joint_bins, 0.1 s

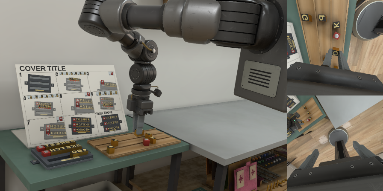R joints 140 3 -89 116 -66 45 -147, 317 7 451, 0 0 -100, 0 -100 0, 110. L joints 91 43 -116 110 -65 -8 -108, 462 303 74, 0 -1 -100, -99 -11 0, 20. Torso joints 801. Camera -509 710 430, 90 -39 -21, -37 -92 10

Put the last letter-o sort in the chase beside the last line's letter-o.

128 128 128 128 128 128 128 255 129 141 127 129 129 127 119 0 128
